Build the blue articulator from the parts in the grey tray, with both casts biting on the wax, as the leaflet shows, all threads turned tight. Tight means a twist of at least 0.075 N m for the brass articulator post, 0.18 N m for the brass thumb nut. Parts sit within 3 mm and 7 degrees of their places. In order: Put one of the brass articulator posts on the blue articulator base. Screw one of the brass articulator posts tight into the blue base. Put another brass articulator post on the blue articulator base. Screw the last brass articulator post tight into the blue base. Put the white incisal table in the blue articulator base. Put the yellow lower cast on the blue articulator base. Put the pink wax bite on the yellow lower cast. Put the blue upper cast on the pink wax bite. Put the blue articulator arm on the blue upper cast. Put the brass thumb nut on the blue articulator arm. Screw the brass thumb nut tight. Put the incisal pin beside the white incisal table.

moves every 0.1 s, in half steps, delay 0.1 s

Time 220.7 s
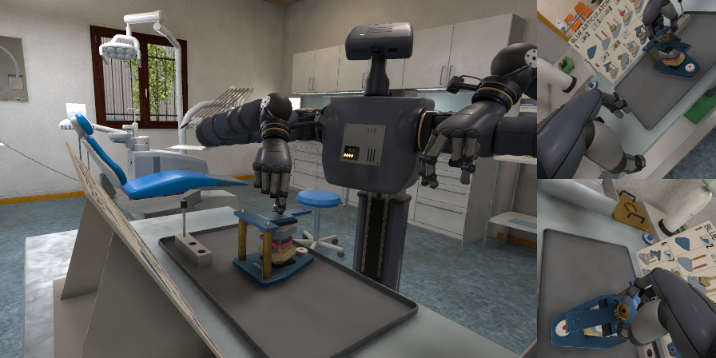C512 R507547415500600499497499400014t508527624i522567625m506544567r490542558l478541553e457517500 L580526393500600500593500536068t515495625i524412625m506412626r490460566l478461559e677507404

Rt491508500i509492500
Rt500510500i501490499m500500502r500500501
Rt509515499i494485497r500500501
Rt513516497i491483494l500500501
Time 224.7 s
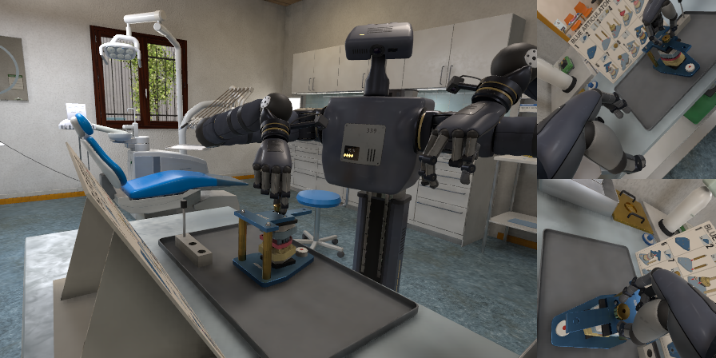C512 R507547415500600499497499400013t506527624i525566626m506545570r490542561l478541556e457517500 L580526393501600500593500536068t515495625i524412625m506412626r490460566l478461559e677507404

Rt501511500i499489498
Rt511515498i493485495
Rt514516497i492483494
Rt515510499i493488496
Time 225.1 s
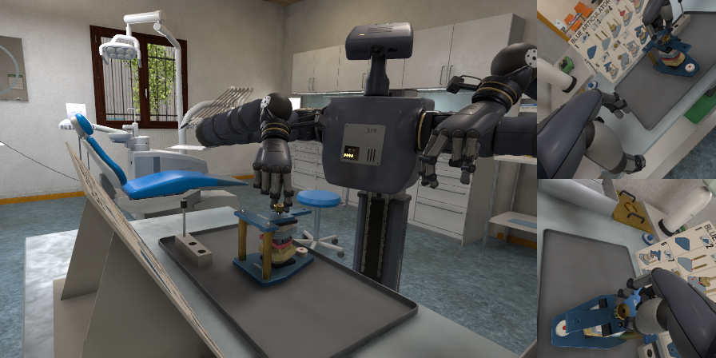C512 R507547415500600499497499400000t503536625i529557625m506545570r490542561l478541556e457517500 L580526393501600500593500536068t515495625i524412625m506412626r490460566l478461559e677507404

Rt515510498i493487495
Rt514511497i492487494
Rt514513496
Rt514515494i493486493
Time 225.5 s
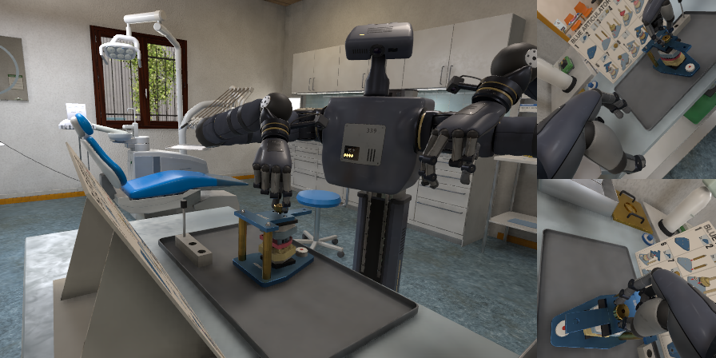C512 R507547415500600499497499400005t506532625i525560625m506545570r490542561l478541556e457517500 L580526393500600500593500536068t515495625i524412625m506412626r490460566l478461559e677507404

Rt514517494
Rt513518493i495484493
Ri498483494
Rt510520493
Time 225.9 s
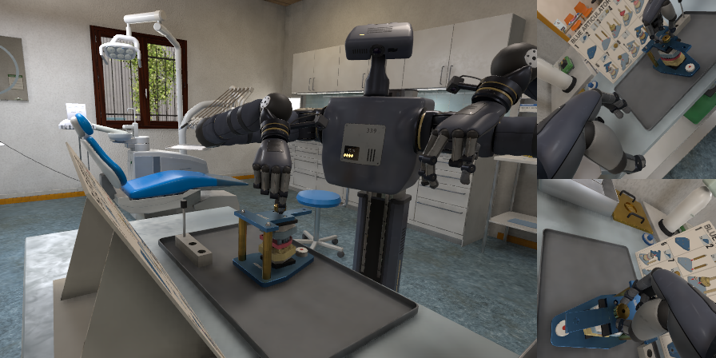C512 R507547415500600499497499400010t514529625i516563625m506545570r490542561l478541556e457517500 L580526393501600500593500536068t515495625i524412625m506412626r490460566l478461559e677507404

Rt503499499i499502500
Rt501496500i498505500
Rt499496500i499505500
Rt494498500i504503500
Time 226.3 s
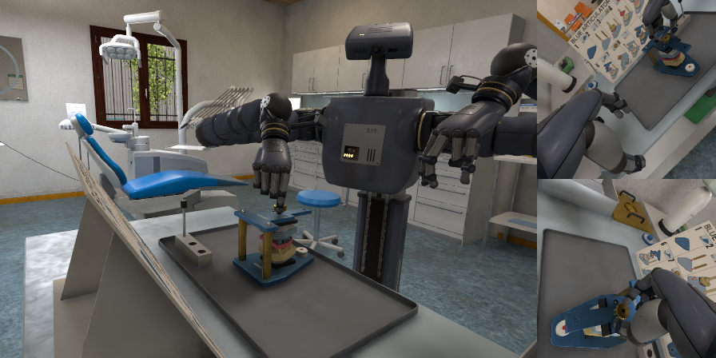C512 R507547415500600499497499400014t516527624i515566625m506545570r490542561l478541556e457517500 L580526393501600500593500536068t515495625i524412625m506412626r490460566l478461559e677507404

Rt488502500i511498500
Rt485506500i515494500
Rt488508500i511492500
Rt497510500i503491499
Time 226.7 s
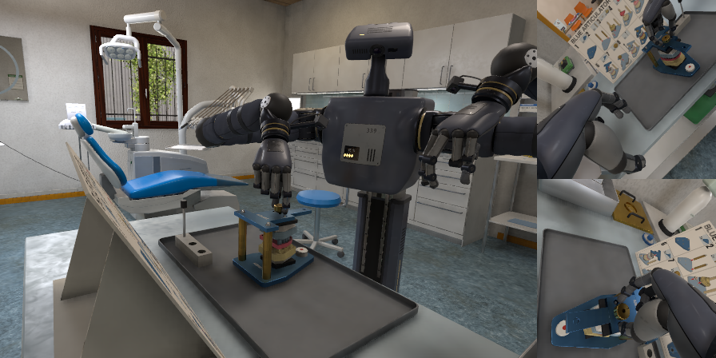C512 R507547415500600499497499400011t503528625i528564626m506545570r490542561l478541556e457517500 L580526393501600500593500536068t515495625i524412625m506412626r490460566l478461559e677507404

Rt507514499i495486497
Rt514517497i492483494
Rt516511498i493486495
Ri493487495
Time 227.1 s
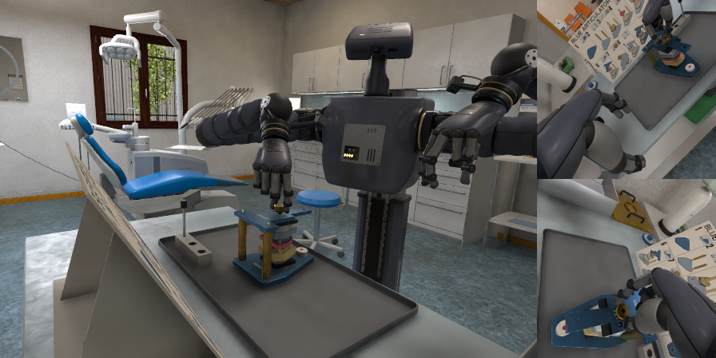C512 R507547415500600499497499400000t502536625i529558625m506545570r490542561l478541556e457517500 L580526393500600500593500536068t515495625i524412625m506412626r490460566l478461559e677507404

Rt515511497i493487494
Rt514513496i492486493
Rt515515495
Rt515516494i494485493
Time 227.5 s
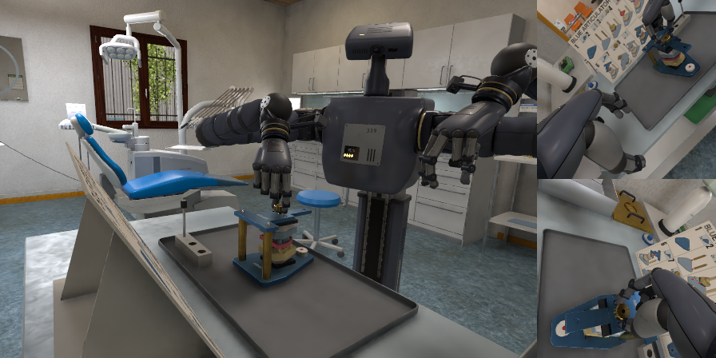C512 R507547415500600499497499400007t506531625i523561625m506545570r490542561l478541556e457517500 L580526393500600500593500536068t515495625i524412625m506412626r490460566l478461559e677507404

Rt514518494i496484494
Rt513519493i497483493
Rt511520493
Rt504500500i497501500
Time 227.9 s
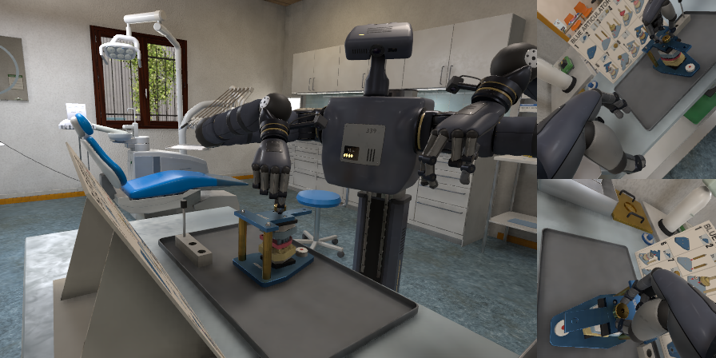C512 R507547415500600499497499400010t514529625i518563625m506545570r490542561l478541556e457517500 L580526393501600500593500536068t515495625i524412625m506412626r490460566l478461559e677507404

Rt502497500i498504500
Rt501496500i498505500
Rt498497499i502503499
Rt491500500i509500500
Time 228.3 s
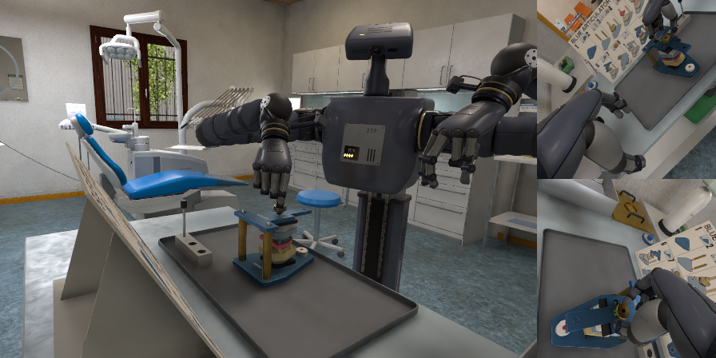C512 R507547415500600499497499400016t516526625i515568625m506545570r490542561l478541556e457517500 L580526393500600500593500536068t515495625i524412625m506412626r490460566l478461559e677507404

Rt485505500i513495500
Rt485508500i513493500
Rt493509499i507491499
Rt504512499i498488498
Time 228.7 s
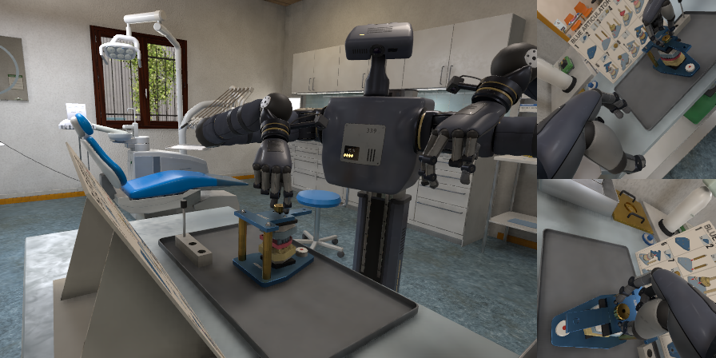C512 R507547415500600499497499400008t500530625i530562625m506545570r490542561l478541556e457517500 L580526393501600500593500536068t515495625i524412625m506412626r490460566l478461559e677507404

Rt512516498i492484496
Rt513516497i491484494
Rt515511499i493487495
Rt516511498
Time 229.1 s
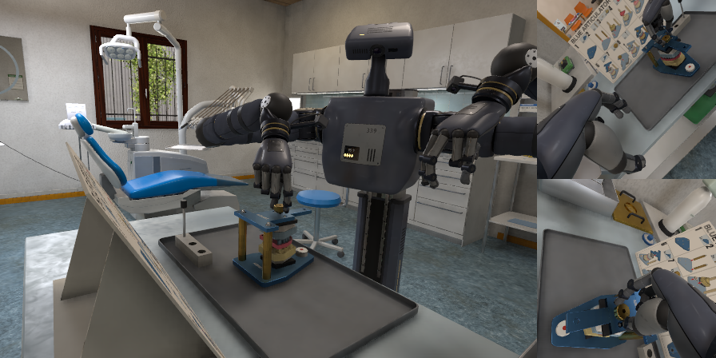C512 R508547415500600499497499400002t503535625i527559626m506545570r490542561l478541556e457517500 L580526393500600500593500536068t515495625i524412625m506412626r490460566l478461559e677507404

Rt515512497i494487494
Rt514514495i493486493
Rt513516494
Rt512517493i495484493
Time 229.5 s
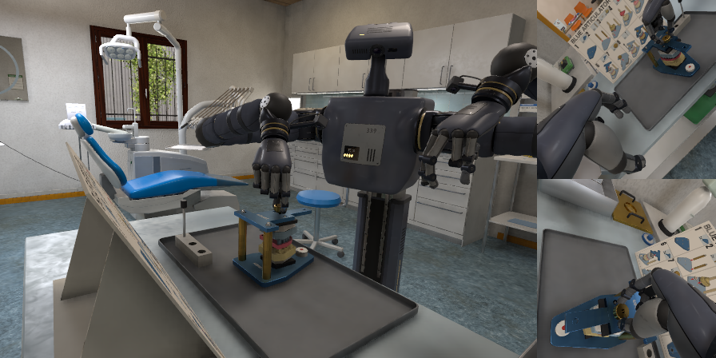C512 R507547415500600499497499400008t510531625i521562626m506545570r490542561l478541556e457517500 L580526393501600500593500536068t515495625i524412625m506412626r490460566l478461559e677507404

Rt511519493
Ri498482494
hold
Rt500498500i498503500
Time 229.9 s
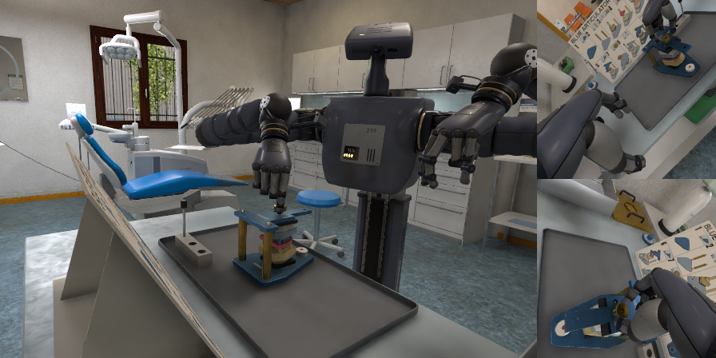C512 R507547415500600499497499400009t517530625i515563625m506545570r490542561l478541556e457517500 L580526393501600500593500536068t515495625i524412625m506412626r490460566l478461559e677507404

Rt499495500i499505500
Rt498495500i501505500
Rt492498500i506502500
Rt486503500i512498500
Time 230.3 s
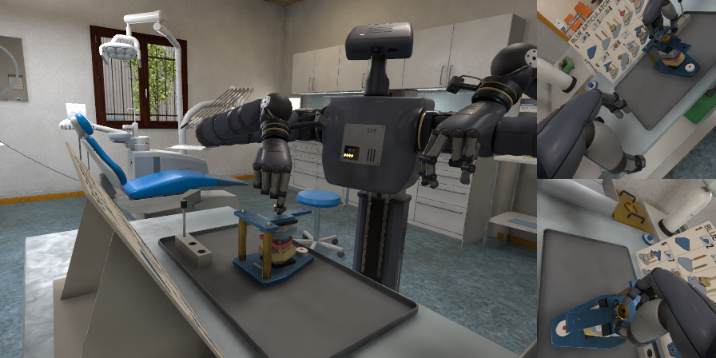C512 R508547415500600499497499400016t515525625i517568626m506545570r490542561l478541556e457517500 L580526393500600500593500536068t515495625i524412625m506412626r490460566l478461559e677507404

Rt484507500i514493500
Rt490508499i510492499
Rt500511499i502490498
Rt509515498i494486496
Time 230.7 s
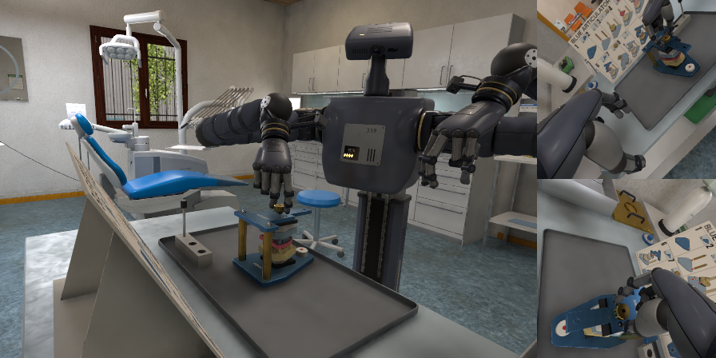C512 R507547415500600499497499400006t500532625i531561625m506545570r490542561l478541556e457517500 L580526393501600500593500536068t515495625i524412625m506412626r490460566l478461559e677507404

Rt513517497i491483494
Rt515510499i493487496
Rt515510498
Rt515511497i494487494
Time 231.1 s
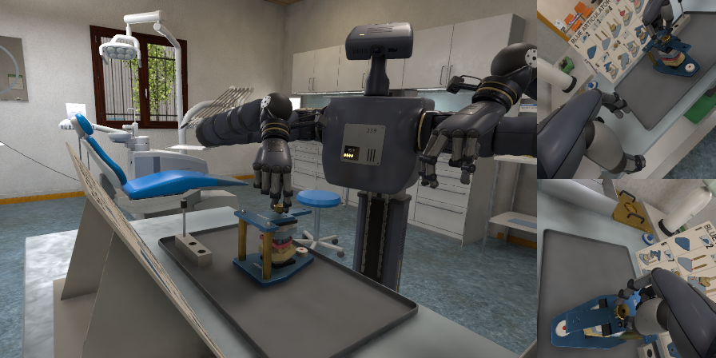C512 R507547415500600499497499400002t504534625i527558626m506545570r490542561l478541556e457517500 L580526393500600500593500536068t515495625i524412625m506412626r490460566l478461559e677507404

Rt514513496i493486494
Rt514514495i493486493
Rt514516494i494485493
Ri495484493
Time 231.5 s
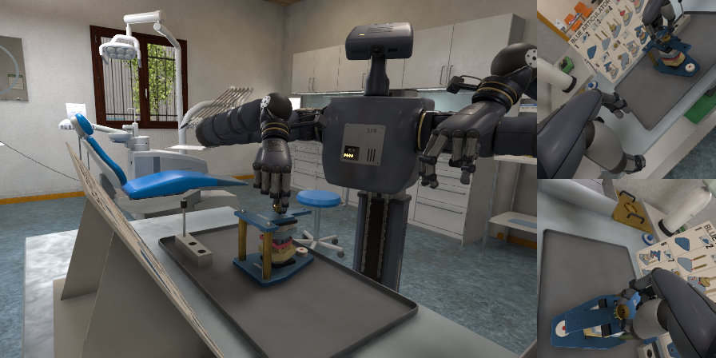C512 R507547415500600499497499400008t509530625i522561625m506545570r490542561l478541556e457517500 L580526393500600500593500536068t515495625i524412625m506412626r490460566l478461559e677507404

Rt512519494
hold
Rt503500499i498502500
Rt502497499i499505500
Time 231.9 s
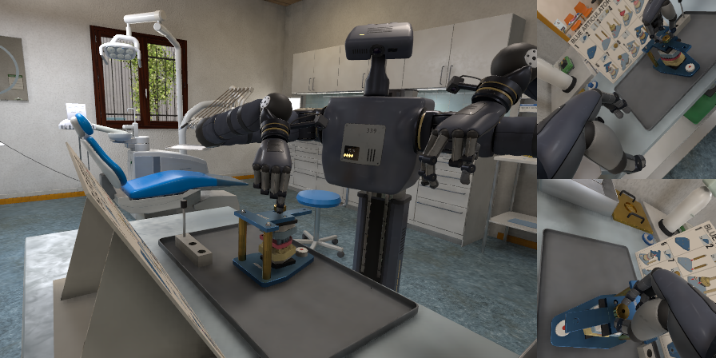C512 R507547415500600499497499400010t515529625i516563625m506545570r490542561l478541556e457517500 L580526393501600500593500536068t515495625i524412625m506412626r490460566l478461559e677507404

Rt501496499i499505500
Rt496498500i503503500
Rt489501500i510499500
Rt485505500i514495500
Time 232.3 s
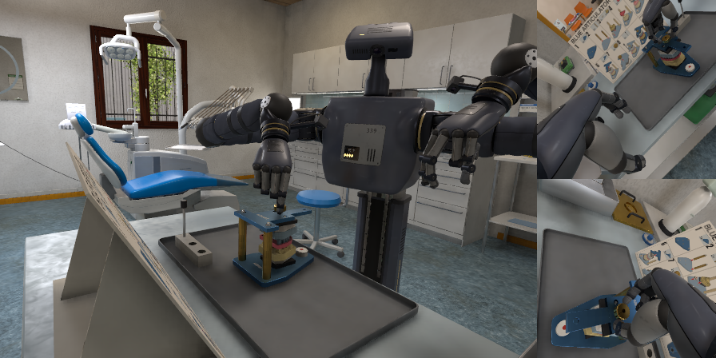C512 R507547415500600499497499400016t512525624i519568625m506545570r490542561l478541556e457517500 L580526393500600500593500536068t515495625i524412625m506412626r490460566l478461559e677507404

Rt486508500i513493500
Rt495510500i505491499
Rt506513499i497487497
Rt513517498i491483495
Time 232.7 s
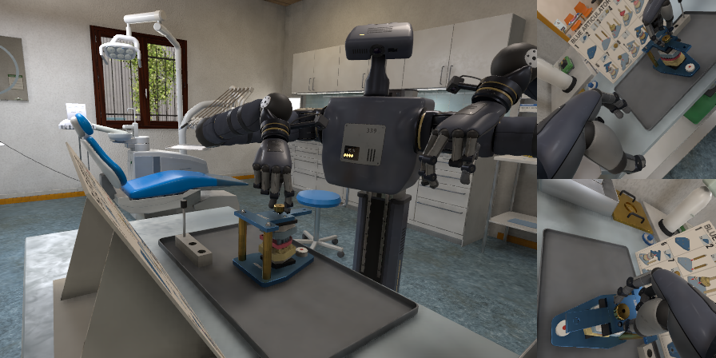C512 R507547415500600499497499400001t501535625i530558625m506545570r490542561l478541556e457517500 L580526393500600500593500536068t515495625i524412625m506412626r490460566l478461559e677507404

Rt516511499i492486496
Rt515510498i493487495
Rt515511497
Rt515513496i494486493
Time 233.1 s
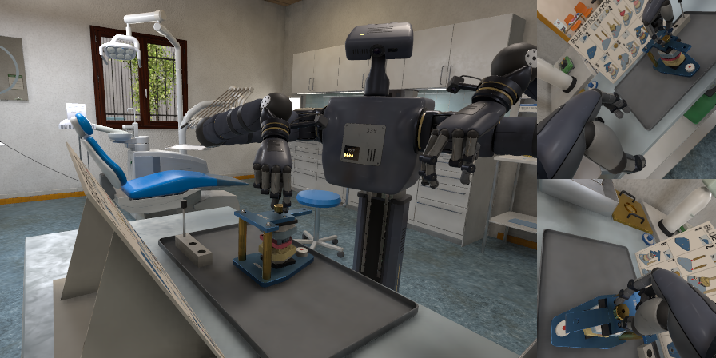C512 R507547415500600499497499400004t504533625i527559626m506545570r490542561l478541556e457517500 L580526393500600500593500536068t515495625i524412625m506412626r490460566l478461559e677507404

Rt514515495i493486493
Rt514516494i493485493
Rt514517494
Rt513519494i496483494
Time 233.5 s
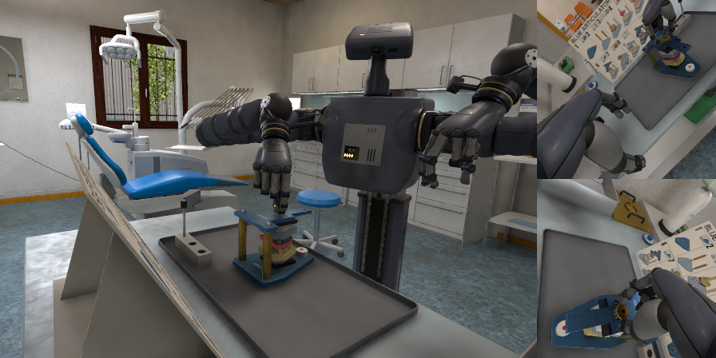C512 R507547415500600499497499400008t508530625i521562625m506545570r490542561l478541556e457517500 L580526393500600500593500536068t515495625i524412625m506412626r490460566l478461559e677507404

hold
Rt505500500i497501500
Rt502498499i500503500
Rt501496499i499505499
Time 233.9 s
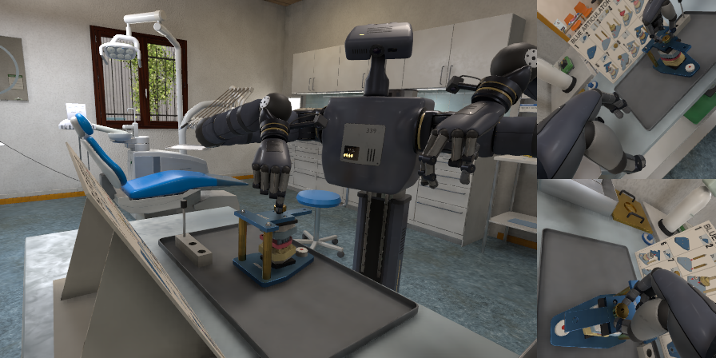C512 R507547415500600499497499400012t515528625i515565626m506545570r490542561l478541556e457517500 L580526393501600500593500536068t515495625i524412625m506412626r490460566l478461559e677507404

Rt499497499i502503499
Rt492499500i507501500
Rt486504500i513496500
Rt485508500i514493500
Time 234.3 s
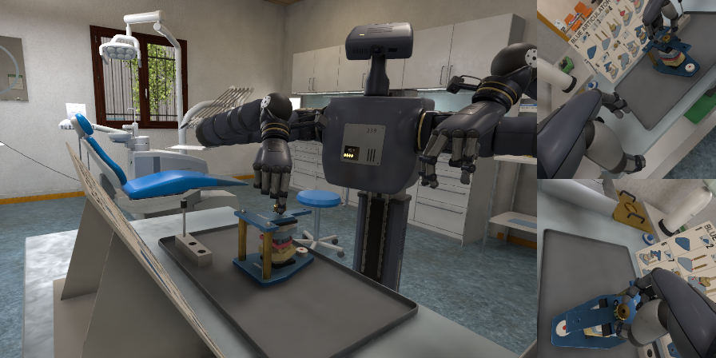C512 R507547415500600499497499400016t511525624i520568625m506545570r490542561l478541556e457517500 L580526393500600500593500536068t515495625i524412625m506412626r490460566l478461559e677507404

Rt491509500i508492500
Rt502512500i500489499
Rt511515498i493485496
Rt514516497i491483494
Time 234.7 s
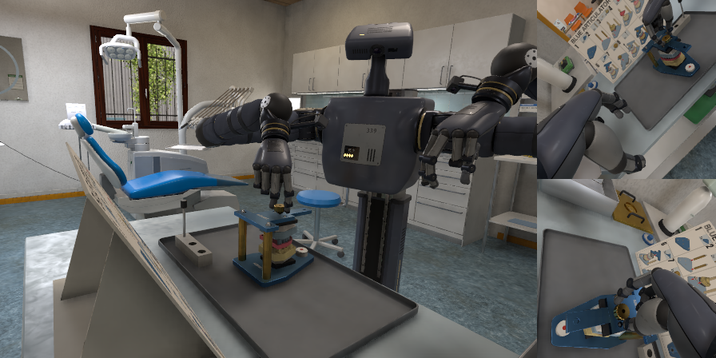C512 R507547415500600499497499400000t501536625i529558625m506545570r490542561l478541556e457517500 L580526393500600500593500536068t515495625i524412625m506412626r490460566l478461559e677507404

Rt516510499i493487495
Rt515510498
Rt515512497i494486494
Rt514514495i493486493
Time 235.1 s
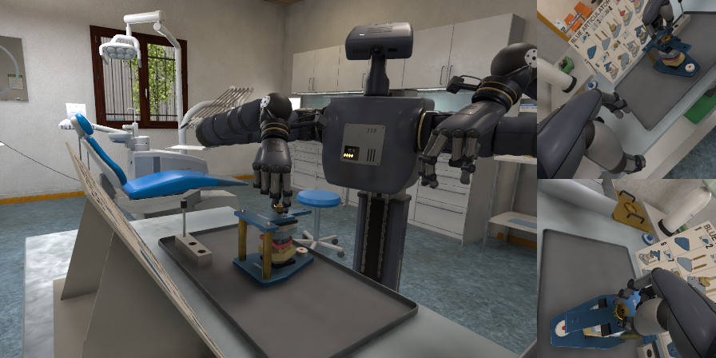C512 R507547415500600499497499400004t506533625i527559626m506545570r490542561l478541556e457517500 L580526393501600500593500536068t515495625i524412625m506412626r490460566l478461559e677507404

hold
Rt513517494i494484493
Rt512518493i495483493
hold
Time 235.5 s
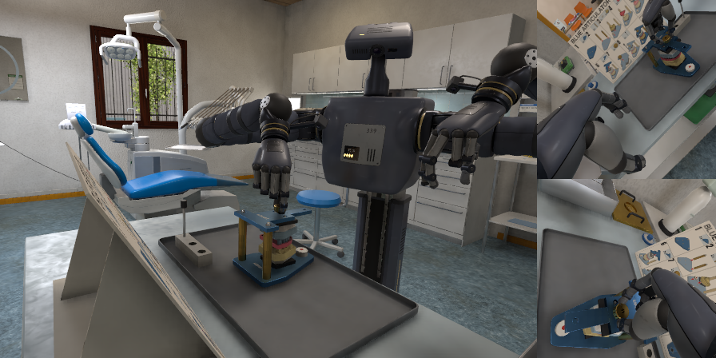C512 R507547415500600499497499400009t512530625i519563625m506545570r490542561l478541556e457517500 L580526393501600500593500536068t515495625i524412625m506412626r490460566l478461559e677507404

Ri499482494
Rt501499499i498502500
Rt500496500i499505500
Rt499495500
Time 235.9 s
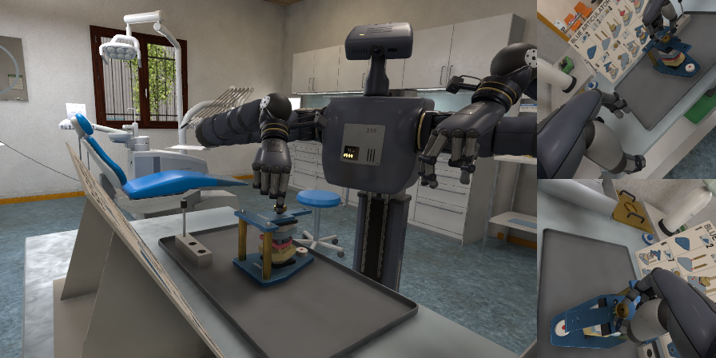C512 R507547415500600499497499400012t516528624i515565625m506545570r490542561l478541556e457517500 L580526393501600500593500536068t515495625i524412625m506412626r490460566l478461559e677507404

Rt494498500i505503500
Rt488501500i511499500
Rt484506500i514494500
Rt488508500i511492500
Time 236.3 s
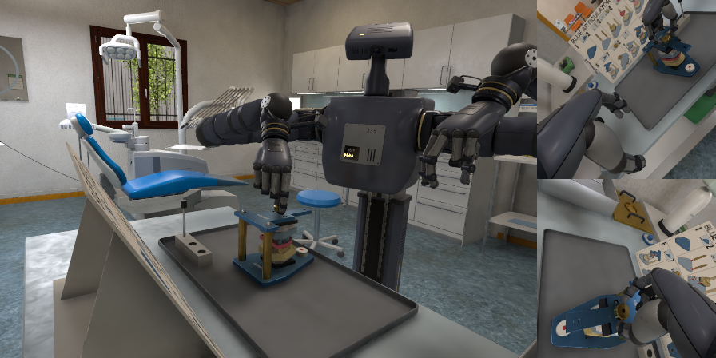C512 R507547415500600499497499400015t508526625i523567625m506545570r490542561l478541556e457517500 L580526393500600500593500536068t515495625i524412625m506412626r490460566l478461559e677507404

Rt497510500i503490499
Rt508514499i495487497
Rt514517497i492483494
Rt515510498i493487495
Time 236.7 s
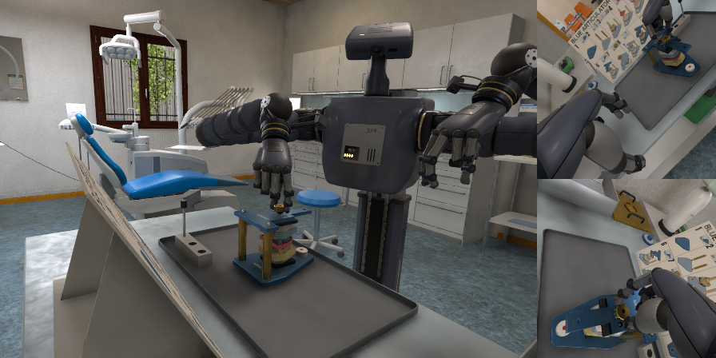C512 R507547415500600499497499400000t502536625i529558625m506545570r490542561l478541556e457517500 L580526393500600500593500536068t515495625i524412625m506412626r490460566l478461559e677507404

Rt515510498
Ri493487494
Rt514513496i493487494
Rt514514495i493486493
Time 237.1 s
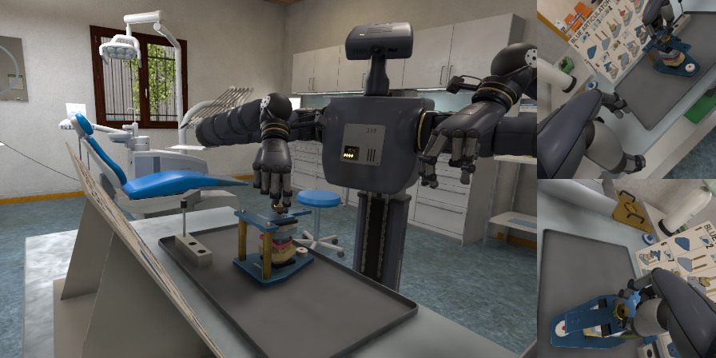C512 R507547415500600499497499400004t505533625i526559625m506545570r490542561l478541556e457517500 L580526393501600500593500536068t515495625i524412625m506412626r490460566l478461559e677507404

Rt514516494i493485493
Rt514517494
Ri497483494
Rt510520493
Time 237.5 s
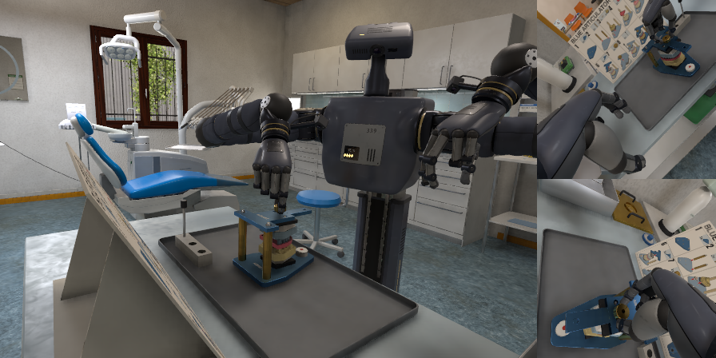C512 R507547415500600499497499400009t512529625i518562625m506545570r490542561l478541556e457517500 L580526393501600500593500536068t515495625i524412625m506412626r490460566l478461559e677507404

Rt503500499i498501500
Rt501497499i498504500
Rt501496500i499505500
Rt497498500i502503500
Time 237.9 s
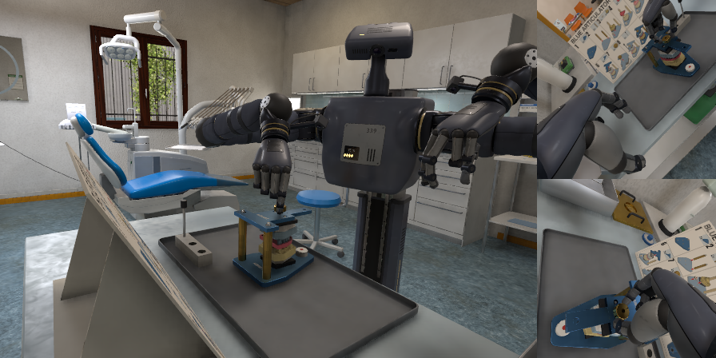C512 R507547415500600499497499400014t516526624i515566626m506545570r490542561l478541556e457517500 L580526393500600500593500536068t515495625i524412625m506412626r490460566l478461559e677507404

Rt491500500i509500500
Rt485505500i513496500
Rt485508500i513493500
Rt493509500i507492499
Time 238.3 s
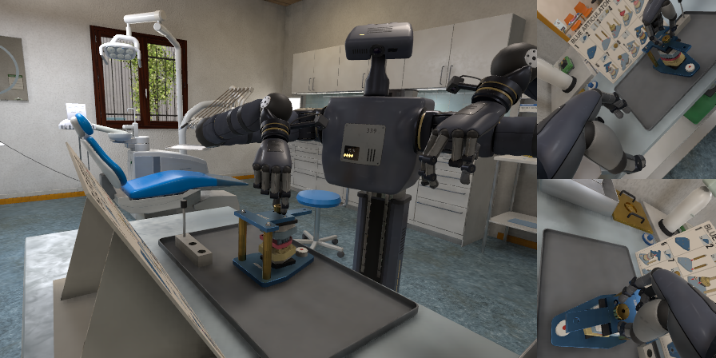C512 R507547415500600499497499400010t502529625i528564626m506545570r490542561l478541556e457517500 L580526393501600500593500536068t515495625i524412625m506412626r490460566l478461559e677507404

Rt504512499i498488498
Rt512516498i492484495
Rt514516497i492483494
Rt515510498i493487495
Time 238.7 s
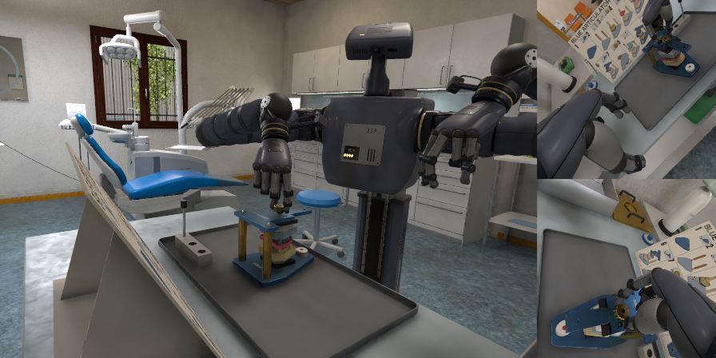C512 R507547415500600499497499400001t502535625i528558625m506545570r490542561l478541556e457517500 L580526393500600500593500536068t515495625i524412625m506412626r490460566l478461559e677507404

Rt515511498
Rt515511497i492486494
Rt515514495i493486493
Rt515515494
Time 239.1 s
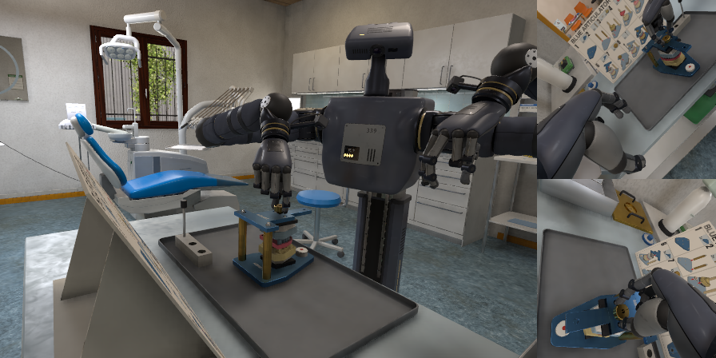C512 R507547415500600499497499400006t506532625i524560626m506545570r490542561l478541556e457517500 L580526393500600500593500536068t515495625i524412625m506412626r490460566l478461559e677507404

Rt514517494i495484493
Rt513519493i496483493
hold
Rt509520493i500482494
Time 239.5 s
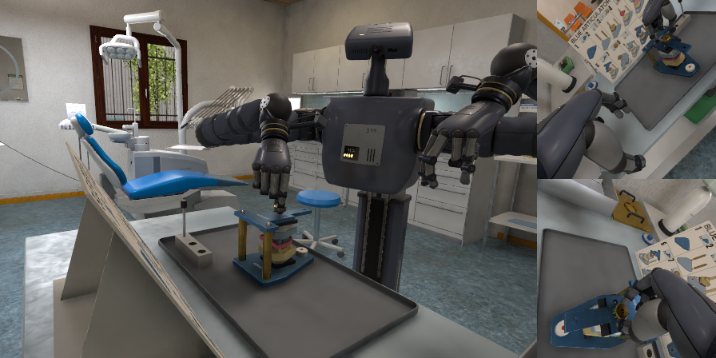C512 R507547415500600499497499400009t513529625i517563625m506545570r490542561l478541556e457517500 L580526393501600500593500536068t515495625i524412625m506412626r490460566l478461559e677507404

Rt502498499i499503500
Rt501496500i499505500
Rt499496500i501504500
Rt493498500i506502500
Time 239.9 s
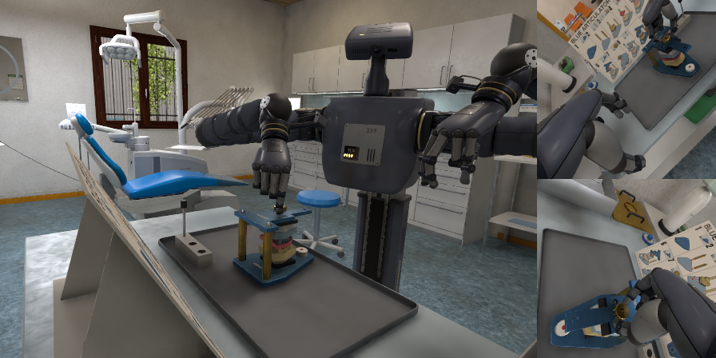C512 R507547415500600499497499400015t516526624i515567625m506545570r490542561l478541556e457517500 L580526393500600500593500536068t515495625i524412625m506412626r490460566l478461559e677507404

Rt487503500i512498500
Rt484507500i514494500
Rt490509500i510492500
Rt500511500i502490499
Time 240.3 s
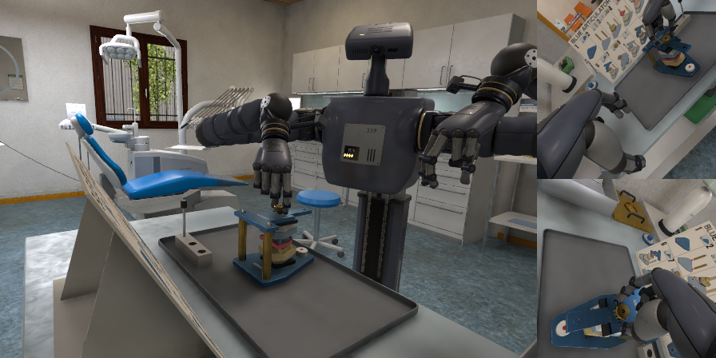C512 R507547415500600499497499400010t501529625i529564626m506545570r490542561l478541556e457517500 L580526393501600500593500536068t515495625i524412625m506412626r490460566l478461559e677507404

Rt509515498i494485496
Rt513516497i491483494
Rt515510498i492487495
hold
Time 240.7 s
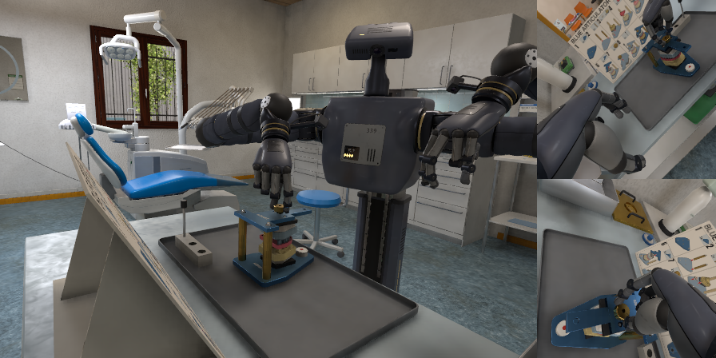C512 R507547415500600499497499400000t502536624i528558626m506545570r490542561l478541556e457517500 L580526393500600500593500536068t515495625i524412625m506412626r490460566l478461559e677507404

Rt515511497
Rt514514496i495486494
Rt513516495i494485493
Rt513517494
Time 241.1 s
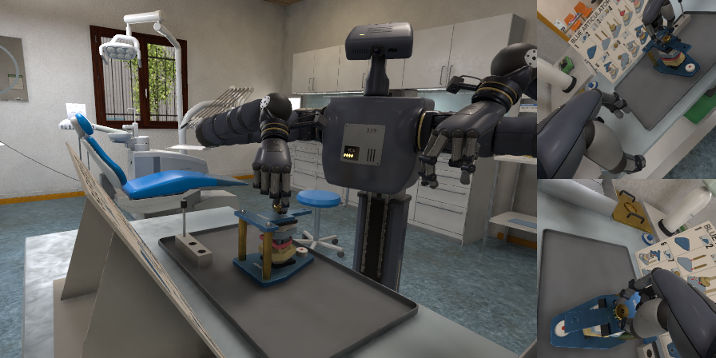C512 R507547415500600499497499400007t509531625i524561626m506545570r490542561l478541556e457517500 L580526393501600500593500536068t515495625i524412625m506412626r490460566l478461559e677507404

Rt512518493i495483493
hold
Rt509520493
Rt502499500i498502500
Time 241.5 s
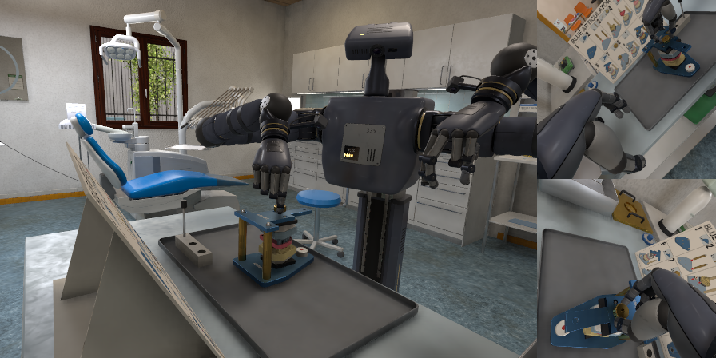C512 R507547415500600499497499400009t515530625i516563625m506545570r490542561l478541556e457517500 L580526393501600500593500536068t515495625i524412625m506412626r490460566l478461559e677507404

Rt501496500i499505500
Rt500496500i499505500
Rt495497500i503503500
Rt489501500i510499500
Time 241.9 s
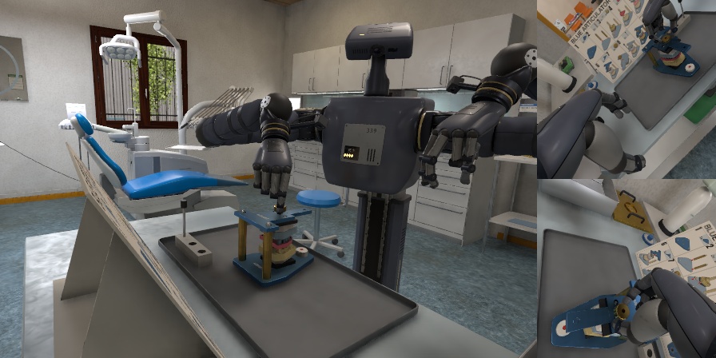C512 R508547415500600499497499400015t516526625i516568626m506545570r490542561l478541556e457517500 L580526393500600500593500536068t515495625i524412625m506412626r490460566l478461559e677507404

Rt484505500i514495500
Rt486508499i513493499
Rt495510499i505491499
Rt506513498i496487497
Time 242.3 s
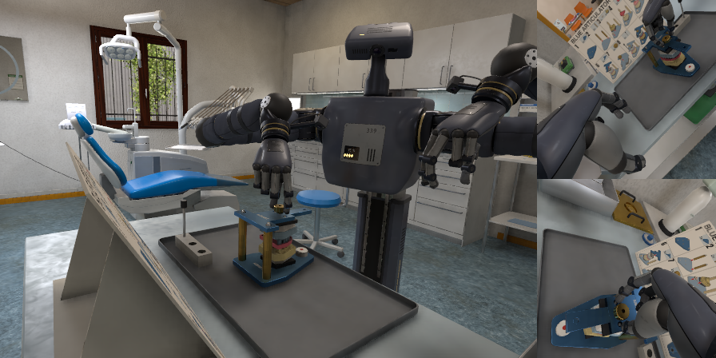C512 R507547415500600499497499400007t500531625i531562625m506545570r490542561l478541556e457517500 L580526393501600500593500536068t515495625i524412625m506412626r490460566l478461559e677507404

Rt513516498i491483495
Rt516510499i493487496
hold
Rt515511498i494487495
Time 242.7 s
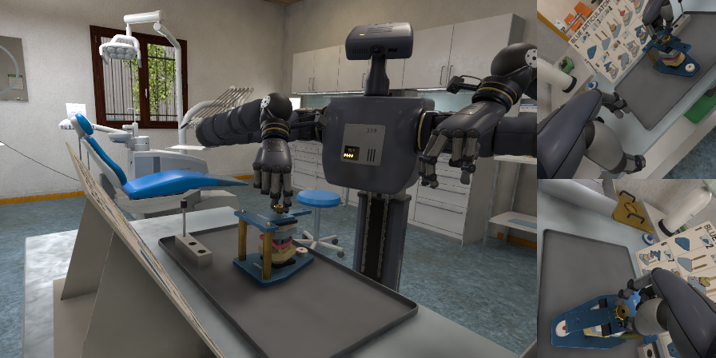C512 R507547415500600499497499400001t503535625i528558626m506545570r490542561l478541556e457517500 L580526393500600500593500536068t515495625i524412625m506412626r490460566l478461559e677507404

Rt514512497i493486494
Rt514514495i492486493
Rt514515494
Rt514517494i495484493
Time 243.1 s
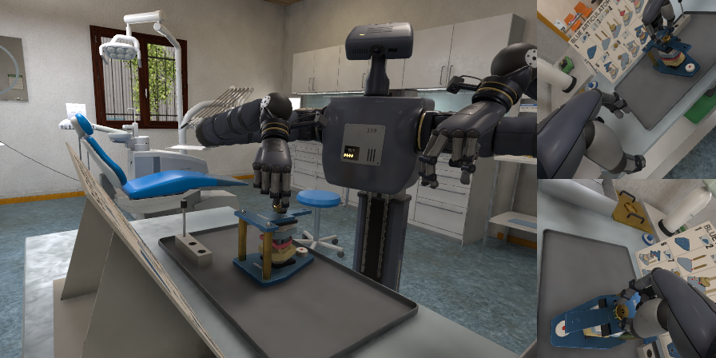C512 R507547415500600499497499400007t507531625i522561626m506545570r490542561l478541556e457517500 L580526393500600500593500536068t515495625i524412625m506412626r490460566l478461559e677507404

Rt512519493i497483493
Rt511520493
Rt505519494
Rt503512497i501490497
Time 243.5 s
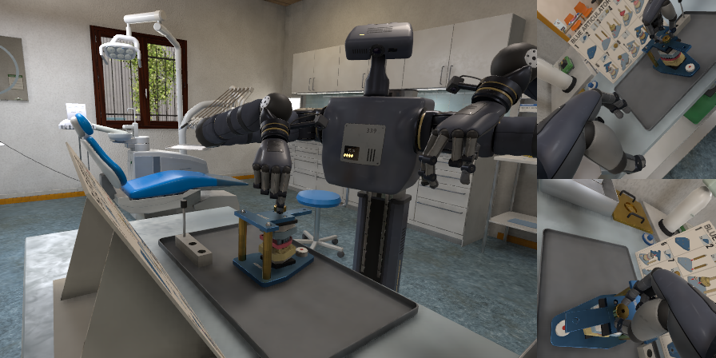C512 R507547415500600499497499400010t515529625i516563625m506545570r490542561l478541556e457517500 L580526393501600500593500536068t515495625i524412625m506412626r490460566l478461559e677507404

Rt502500499i500501500
Rt502496499i499505500
hold
hold
